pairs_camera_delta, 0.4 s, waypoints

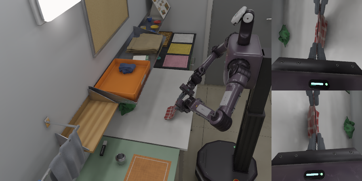R 343 71 1898, -59 77 24, -80 -57 -16, 4. L 311 136 1817, -35 25 90, 80 58 15, 3. Base. Camera 1324, -8 -80 -59

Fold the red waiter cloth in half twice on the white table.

R: position x=+26 y=+21 z=+7 rotation rx=+0.7 ry=-1.2 rz=+2.1 grip=-3 | L: position x=+26 y=+22 z=+8 rotation rx=+0.7 ry=-1.5 rz=+1.9 grip=-3 | base forward=+0 left=+0 turn_left=+0.0
